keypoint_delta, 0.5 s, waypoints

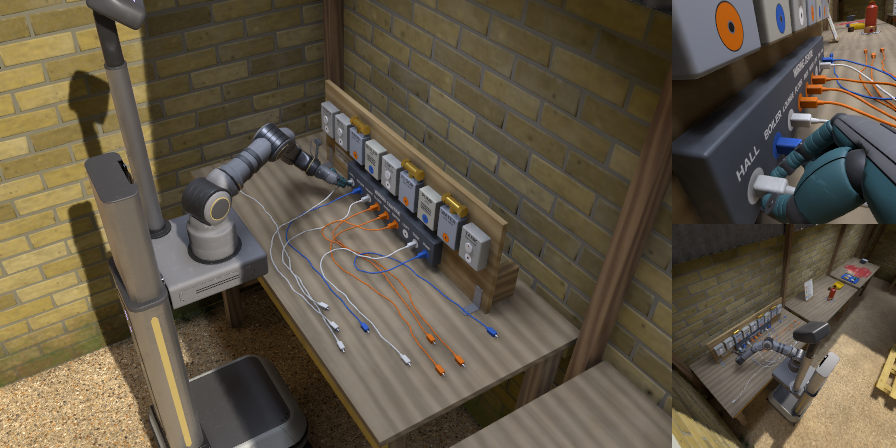R 25 1256 1772, 71 61 36, 45 -1 -89, 5, tips 9 27 104, 13 51 106, 6 38 53. Base. Camera 1318, -1 63 78, 100 1 0

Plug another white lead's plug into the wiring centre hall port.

R470476483489499525513499477t503480501i500519499m500499508
